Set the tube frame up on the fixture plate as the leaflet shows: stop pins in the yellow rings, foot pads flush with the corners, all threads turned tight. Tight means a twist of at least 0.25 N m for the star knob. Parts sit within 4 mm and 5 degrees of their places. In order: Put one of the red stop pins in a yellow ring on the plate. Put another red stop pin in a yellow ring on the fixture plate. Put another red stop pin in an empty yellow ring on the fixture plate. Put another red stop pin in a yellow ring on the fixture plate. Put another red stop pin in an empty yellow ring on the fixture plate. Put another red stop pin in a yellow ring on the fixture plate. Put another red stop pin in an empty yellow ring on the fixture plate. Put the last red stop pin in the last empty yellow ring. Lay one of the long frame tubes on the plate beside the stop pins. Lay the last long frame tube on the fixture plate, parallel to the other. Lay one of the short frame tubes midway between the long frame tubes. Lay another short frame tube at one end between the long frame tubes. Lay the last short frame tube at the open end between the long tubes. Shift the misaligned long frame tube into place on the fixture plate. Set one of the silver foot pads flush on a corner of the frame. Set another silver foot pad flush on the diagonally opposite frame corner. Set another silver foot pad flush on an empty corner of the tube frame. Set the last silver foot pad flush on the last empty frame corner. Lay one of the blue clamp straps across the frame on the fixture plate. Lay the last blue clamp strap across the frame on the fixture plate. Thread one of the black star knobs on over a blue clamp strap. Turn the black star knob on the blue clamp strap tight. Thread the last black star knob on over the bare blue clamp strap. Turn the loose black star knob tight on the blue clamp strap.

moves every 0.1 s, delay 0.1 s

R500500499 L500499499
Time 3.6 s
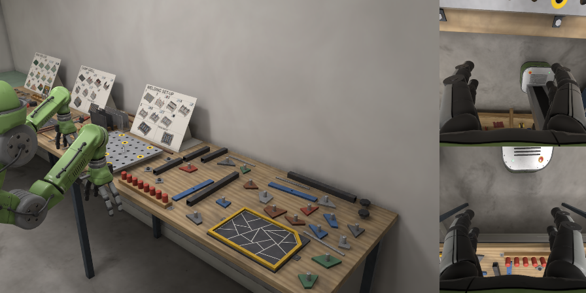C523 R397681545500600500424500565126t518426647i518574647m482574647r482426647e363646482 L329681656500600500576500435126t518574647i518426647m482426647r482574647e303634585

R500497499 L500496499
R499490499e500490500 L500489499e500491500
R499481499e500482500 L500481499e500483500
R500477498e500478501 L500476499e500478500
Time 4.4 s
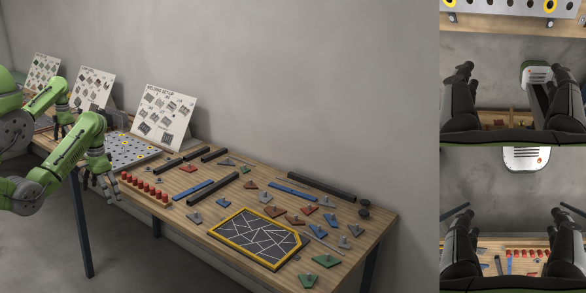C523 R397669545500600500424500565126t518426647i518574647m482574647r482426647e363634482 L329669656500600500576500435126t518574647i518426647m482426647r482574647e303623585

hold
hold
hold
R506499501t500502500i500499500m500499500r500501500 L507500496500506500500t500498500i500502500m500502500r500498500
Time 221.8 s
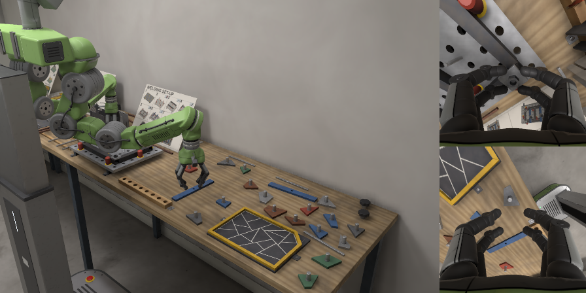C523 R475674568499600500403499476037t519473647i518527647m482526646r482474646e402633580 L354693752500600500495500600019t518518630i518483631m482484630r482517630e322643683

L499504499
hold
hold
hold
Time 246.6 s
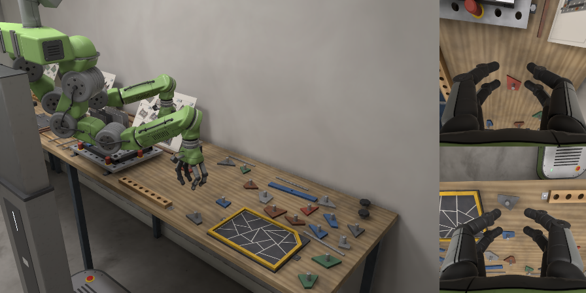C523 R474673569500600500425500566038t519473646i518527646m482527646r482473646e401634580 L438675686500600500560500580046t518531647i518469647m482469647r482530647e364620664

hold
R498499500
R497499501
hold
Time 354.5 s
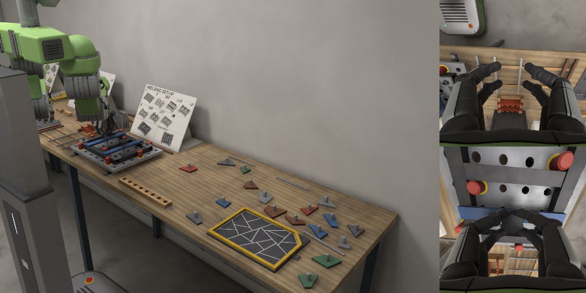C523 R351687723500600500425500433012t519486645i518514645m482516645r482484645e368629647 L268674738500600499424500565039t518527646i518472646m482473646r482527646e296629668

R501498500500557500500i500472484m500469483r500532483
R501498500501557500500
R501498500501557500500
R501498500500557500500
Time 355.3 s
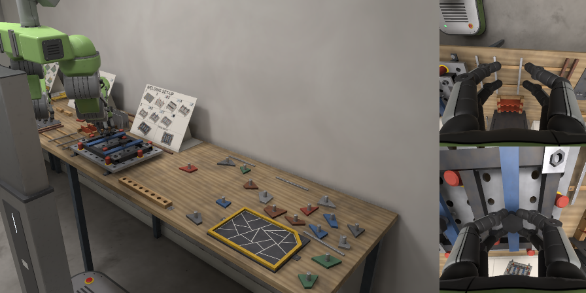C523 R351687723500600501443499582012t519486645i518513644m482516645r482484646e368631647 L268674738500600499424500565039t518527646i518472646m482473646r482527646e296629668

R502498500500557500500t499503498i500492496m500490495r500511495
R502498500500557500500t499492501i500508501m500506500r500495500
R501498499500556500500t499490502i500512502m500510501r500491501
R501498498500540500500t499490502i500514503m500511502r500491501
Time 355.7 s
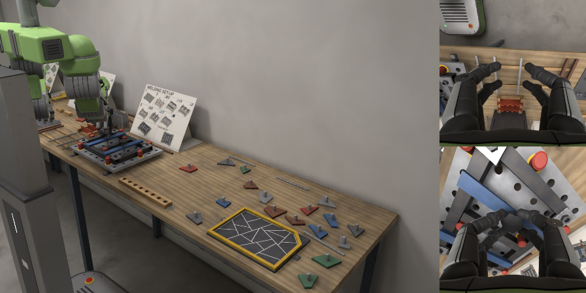C523 R351687723500600500523500597024t519479646i518519645m482520645r482479646e368631648 L268674738500600499424500565039t518527646i518472646m482473646r482527646e296629668

R500499498501517500500m500507502r500492501
Rt500498500i500503500m500502500r500497500
R500499498500500500500t500501500i500499500r500501500
Rm500499500
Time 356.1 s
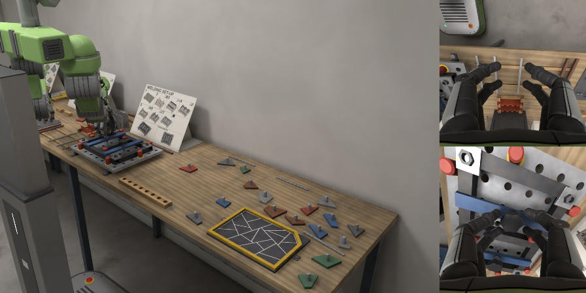C523 R351687723500600500538500593037t518473647i518527647m482526646r482473647e368632647 L268674738500600499424500565039t518527646i518472646m482473646r482527646e296629668

R501499498500499500500i500499500
R501499498500482500500
R500499498500458500500
R500499498500444500500
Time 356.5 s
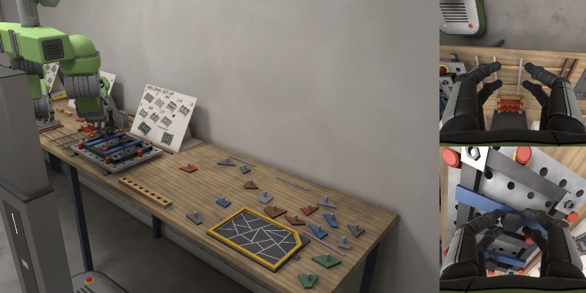C523 R351687723500600500509500600035t518474647i518526647m482525647r482475647e368632648 L268674738500600499424500565039t518527646i518472646m482473646r482527646e296629668

R500500498500440500500
R500500498500440500500
R500499498500440500500
R500498499500440500500
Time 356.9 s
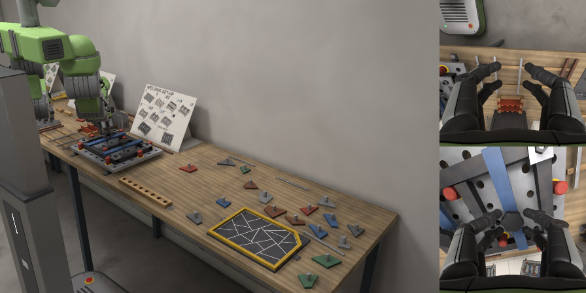C523 R351687723500600500428500570035t518474647i518526647m482525647r482475647e368631647 L268674738500600499424500565039t518527646i518472646m482473646r482527646e296629668

R500499499501440500500
R501500498500440500500
R501499498500440499500
R500498498500440500500
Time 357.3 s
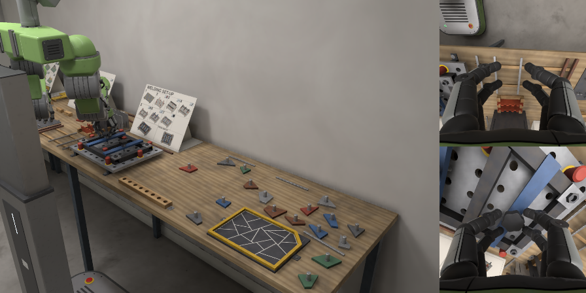C523 R351687723500600500401500488035t518474647i518526647m482525647r482475647e368630647 L268674738500600499424500565039t518527646i518472646m482473646r482527646e296629668

R500499498500439500500
R500499498501439500500
R500499498501440500500
R500499498500440500500
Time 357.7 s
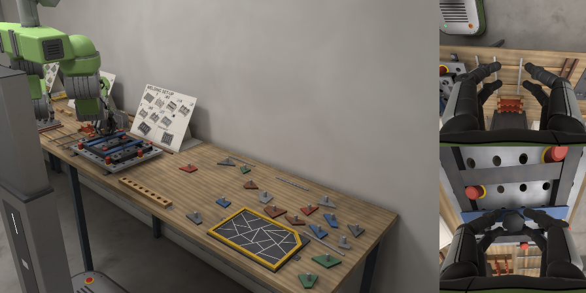C523 R351687723500600501448500415035t518474647i518526647m482525647r482475647e368628647 L268674738500600499424500565039t518527646i518472646m482473646r482527646e296629668

R500499498500439499500
R500499499500439499500
R500499499500440500500
R500498498500440500500
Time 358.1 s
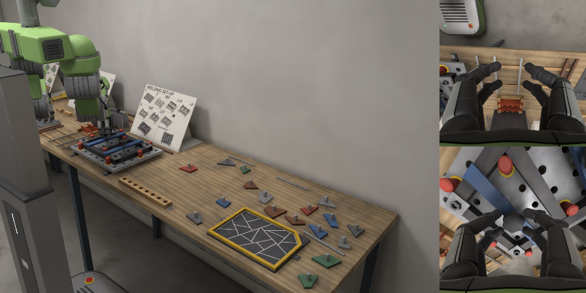C523 R351687723500600500534500406035t518474647i518526647m482525647r482475647e368626647 L268674738500600499424500565039t518527646i518472646m482473646r482527646e296629668

R501499498501440500500
R501499498501440500500
R500499498500440500500t500501500i500498500m500499500r500501500
R500499498500440500500t500507500i500493500m500493500r500507500
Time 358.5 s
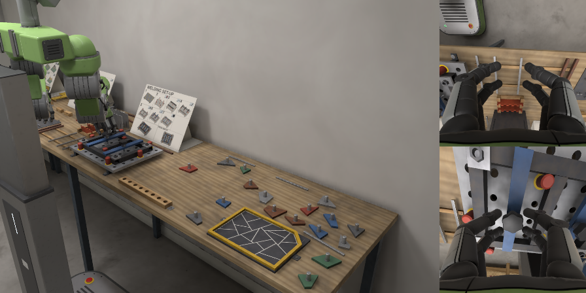C523 R351687723500600500595500468035t518475647i518526647m482525647r482475647e368624647 L268674738500600499424500565039t518527646i518472646m482473646r482527646e296629668

R500498499500441500500t500512500i500488500m500488500r500512500
R500499499500457500500t500502499i500496499m500496499r500503499
R500499499500481500500t500509497i500486495m500486495r500514495
Rt500516492i500476488m500474487r500526487
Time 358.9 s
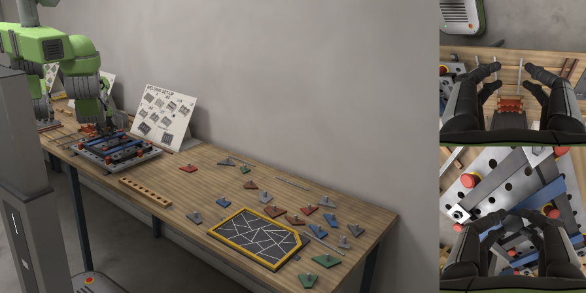C523 R351687723500600500596500528019t518482646i518517646m482518646r482481646e368621647 L268674738500600499424500565039t518527646i518472646m482473646r482527646e296629668

Rt500523489i500468483m500466482r500534483
R500498498501518500500t500517492i500475488m500473487r500528487
R500498498501542500500t500514494i500478490m500475489r500526488
R500498498500556500500t500513494i500480490m500477489r500525489
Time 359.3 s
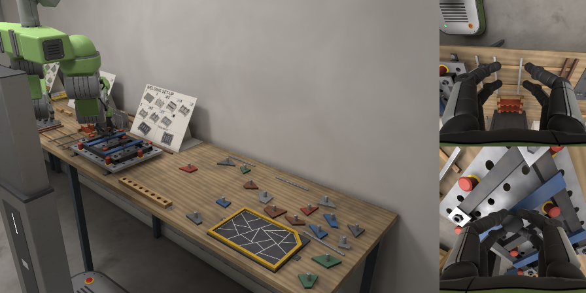C523 R351687723500600500600500499012t519486645i518514645m482516645r482483645e368623647 L268674738500600499424500565039t518527646i518472646m482473646r482527646e296629668

R500498499500560500500t499514494i500477489m500474488r500527488
R500498499500561500500t499516492i500474486m500471485r500530485
R500498499501561500500t499518491i500471484m500469483r500532483
R500498499501560500500i500472485
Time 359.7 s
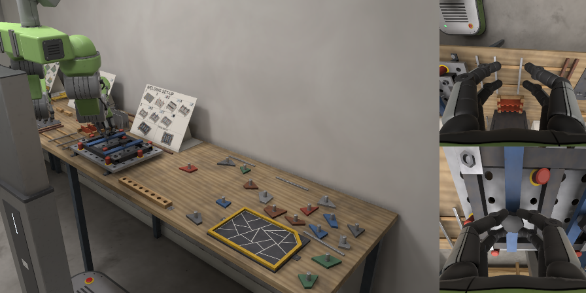C523 R351687723500600500561500421012t519486645i518514645m482516645r482483645e368626647 L268674738500600499424500565039t518527646i518472646m482473646r482527646e296629668

R500498499500560500500
R500498500500560500500m500469484r500531484
R500498500501560500500t499517492m500470484
R500498500501560500500
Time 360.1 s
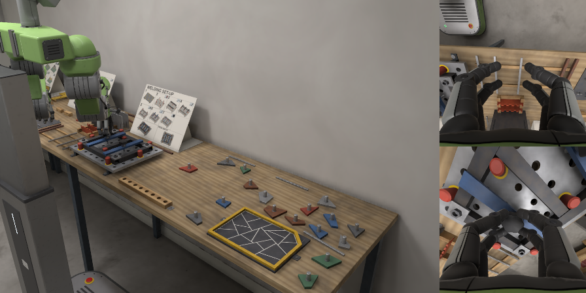C523 R351687723500600500477500403012t519487644i518514645m482516645r482483645e368628647 L268674738500600499424500565039t518527646i518472646m482473646r482527646e296629668

R500498500501560500500t499516492i500473486r500530485
R500498500500561500500
R500498500500561500500
R500498501501560500500
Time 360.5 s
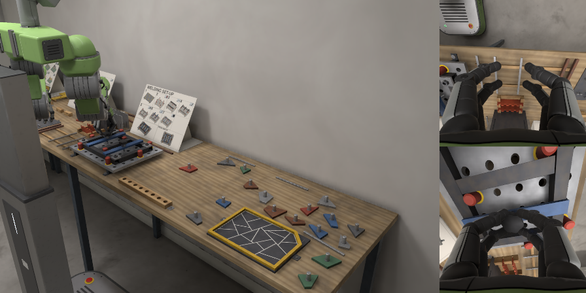C523 R351687723500600500410500457012t519486644i518514645m482516645r482483645e368630647 L268674738500600499424500565039t518527646i518472646m482473646r482527646e296629668

R501498501501560500500
R501498501500561500500
R501498501500560500500
R501498500500560500500
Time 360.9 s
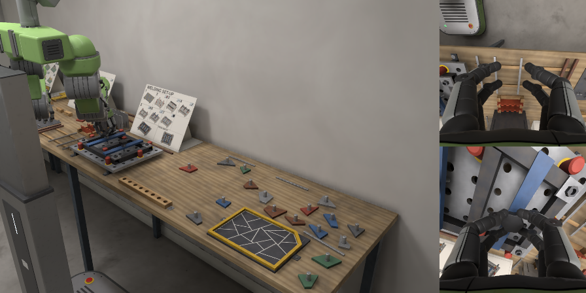C523 R351687723500600500410500543012t519486645i518514645m482516645r482483645e368631647 L268674738500600499424500565039t518527646i518472646m482473646r482527646e296629668

R501498500501561500500t499514493i501476488m501473486r501527487
R502498500500561500500t500507497i500489495m500487495r500513495
R502498500500560500500t500499500i500500501m500500501r500501500
R502498500500560500500i500501500m500501500r500499500
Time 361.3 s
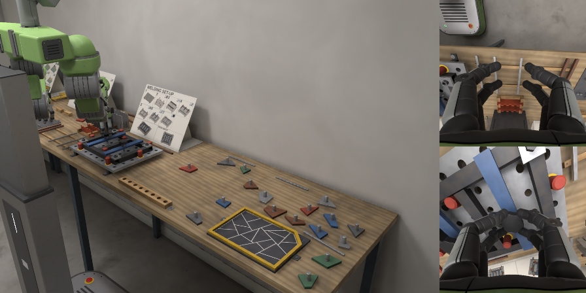C523 R351687723500600500477500597014t519485645i518515645m482517646r482482646e368631648 L268674738500600499424500565039t518527646i518472646m482473646r482527646e296629668

R502498499500560500500t500499500i500501500m500502500r500499500
R501499498500543500500t500499499i500502499m500502499r500499499
R501499498501519500500t500498499i500503499m500503499r500497499
Rt499494500i500508500m500506500r500494500
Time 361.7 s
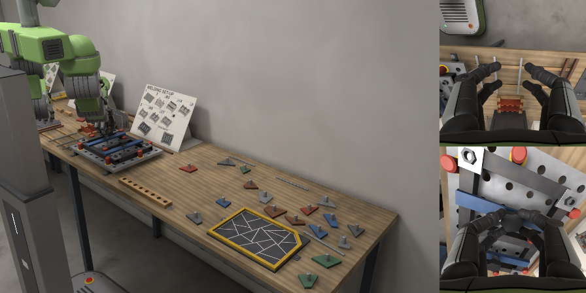C523 R351687723500600500538500593020t519481645i518517645m482519645r482480645e368632647 L268674738500600499424500565039t518527646i518472646m482473646r482527646e296629668

Rt499493501i500510501m500506501r500493501
R500499498500499500500t499493501i500506501r500497501
R500499498500482500500t500497501i500503501
R500499499500458500500t500500501
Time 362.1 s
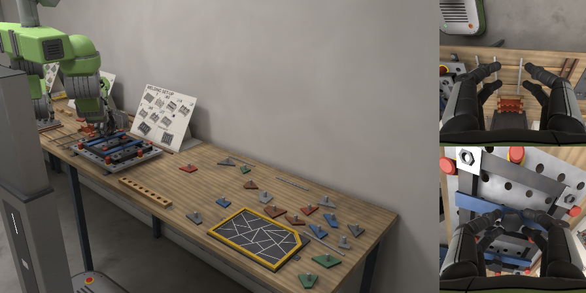C523 R351687723500600501528499596036t518474646i518525646m482525646r482474646e368632647 L268674738500600499424500565039t518527646i518472646m482473646r482527646e296629668

R500499499500444500500
R500499498500441500500
R500500497500441499500
R500499498500440499500m500501500
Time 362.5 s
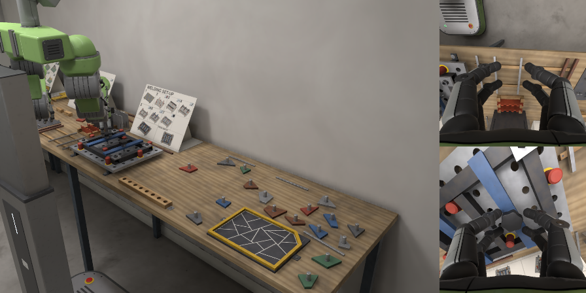C523 R351687723500600500447500585035t518475647i518526646m482525646r482475646e368631647 L268674738500600499424500565039t518527646i518472646m482473646r482527646e296629668

R500498498500440500500
R500499498500441500500
R501499499500440500500
R500499498500440500500
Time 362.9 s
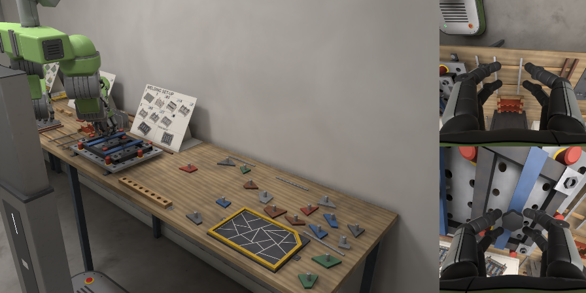C523 R351687723500600500401500512035t518475647i518526646m482526646r482475646e368630647 L268674738500600499424500565039t518527646i518472646m482473646r482527646e296629668

R500499498500441500500
R500499498500441500500
R500499499501441500500
R501499498501440500500
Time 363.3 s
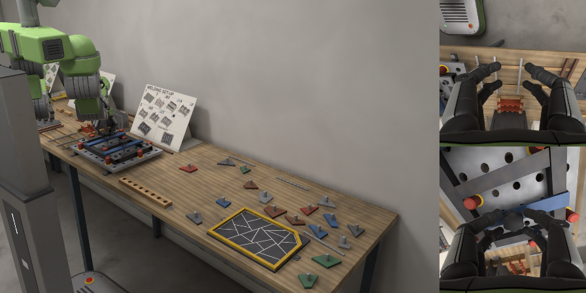C523 R351687723500600500428500431035t518475647i518526646m482526646r482475646e368629647 L268674738500600499424500565039t518527646i518472646m482473646r482527646e296629668

R501499498500440499500
R500498499500441499500
R499499498500440500500
R500499498500440500500
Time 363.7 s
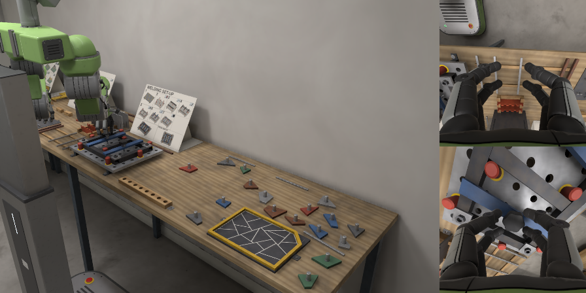C523 R351687723500600500509500400035t518475647i518526646m482526646r482475646e368627647 L268674738500600499424500565039t518527646i518472646m482473646r482527646e296629668

R501499498500441500500
R500499498501441500500
R500499498501441500500
R500499498500440500500t500501500m500499500
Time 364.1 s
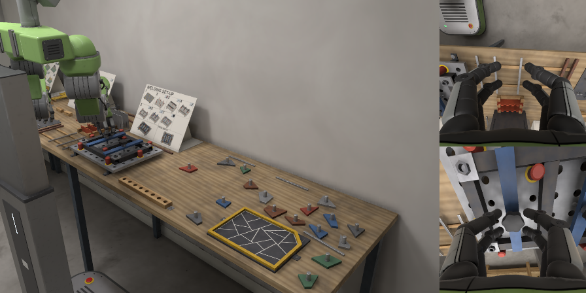C523 R351687723500600501583500444035t518475647i518526646m482526646r482475646e368625647 L268674738500600499424500565039t518527646i518472646m482473646r482527646e296629668

R500499499500441500500t500507500i500494500m500494500r500506500
R501499499500441500500t500512500i500489500m500488500r500511500
R501499498500458500500t500508500i500489500m500489500r500511500
R500499498501482500500t500505500i500496500m500495500r500505500
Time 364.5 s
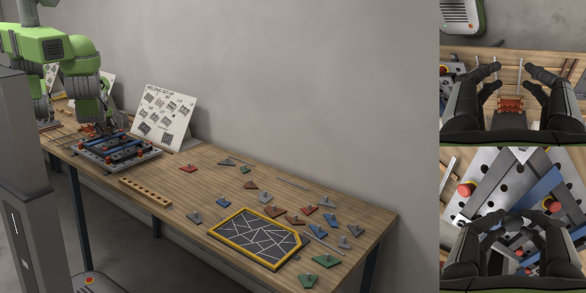C523 R351687723500600500598500518018t519484647i518517646m482518647r482481647e368622647 L268674738500600499424500565039t518527646i518472646m482473646r482527646e296629668

R500499498501496500500t500499499i500496500m500501499r500499499
Rt500509496i500490496m500488495r500512495
Rt500518492i500477490m500475489r500525489
R500499499500501500500t500519492i500477489m500474489r500527489
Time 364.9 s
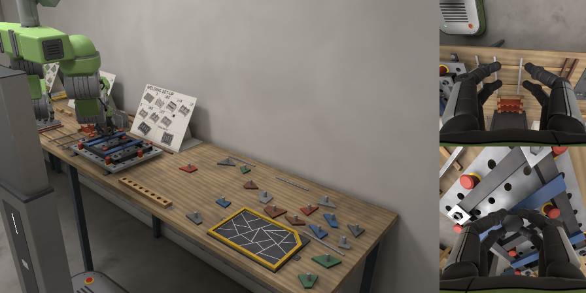C523 R351687723500600501598500522014t519485646i518515646m482516646r482483646e368623647 L268674738500600499424500565039t518527646i518472646m482473646r482527646e296629668

R501498499500518500500t499515494i500481491m500478491r500522491
R501498499500541500500i500482492m500480492r500520492
R501498499500555500500t499510496i500487494m500485494r500515494
R501498499500559500500e499502502
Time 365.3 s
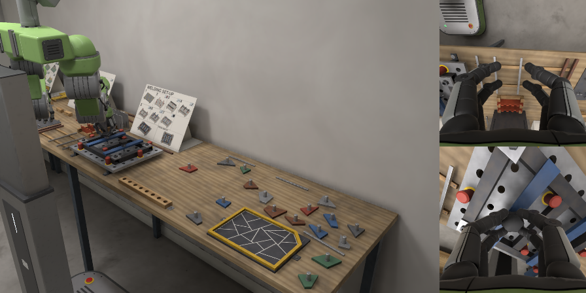C523 R351687723500600500596500472013t519486646i518515646m482516646r482483646e368624647 L268674738500600499424500565039t518527646i518472646m482473646r482527646e296629668

R500499499500560500500
R500499499501560500500i500486494m500483494
R500498499501560500500
R500499499500560500500i500487495m500484494r500514495
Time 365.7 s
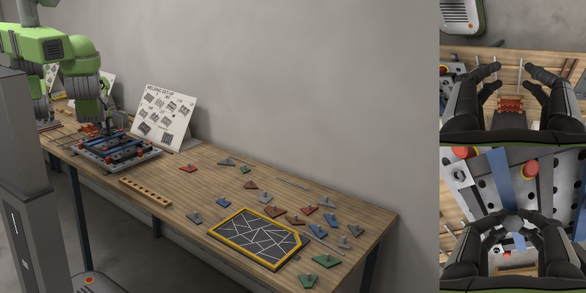C523 R351687723500600500539500408013t519486646i518515646m482517646r482483646e368626647 L268674738500600499424500565039t518527646i518472646m482473646r482527646e296629668

R500499499500559500500t499509496m500485494
R500499499500560500500r500513495
R500499499500560500500t499509497i500487495m500485495
R500499499500559500500
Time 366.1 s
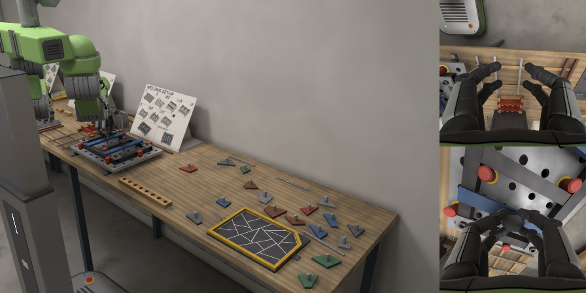C523 R351687723500600500453500412014t519486646i518516646m482517646r482484646e368628647 L268674738500600499424500565039t518527646i518472646m482473646r482527646e296629668

R500499499501560500500
R500499500501560500500t500508497r500512496
R500499500500560500500i500489496m500486495r500511496
R500499500500559500500t499507497m500487496r500510497
